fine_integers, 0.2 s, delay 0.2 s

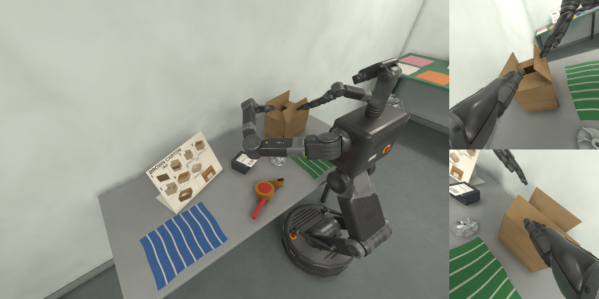R 403 -145 1029, -8 18 -98, 89 45 1, 29, tips 56 104 75, 27 144 97, 5 152 103, -18 145 98, -40 123 85. L 522 138 1056, -11 -28 -95, -47 86 -20, 30, tips 55 -104 74, 26 -144 97, 4 -153 102, -17 -144 98, -39 -121 88. Base. Camera -389 914 1876, 67 -33 -67, -50 -86 -8
40253,-14540,102898,-15627,-25277,-1711,2930,5562,10366,7457,2691,14361,9720,463,15231,10299,-1768,14488,9759,-3989,12321,8506,52150,13767,105616,6923,-28635,3673,2951,5543,-10405,7428,2629,-14374,9657,439,-15337,10237,-1735,-14441,9777,-3917,-12065,8819,0,0,0

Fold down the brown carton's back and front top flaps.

40254,-14545,102866,-15623,-25264,-1707,2948,5647,10301,7474,2697,14325,9754,463,15330,10199,-1777,14486,9762,-4019,12261,8569,53019,10203,109554,10149,-26663,2239,2961,5524,-10363,7427,2629,-14365,9667,440,-15286,10289,-1699,-14502,9722,-3965,-12296,8478,-1,0,1
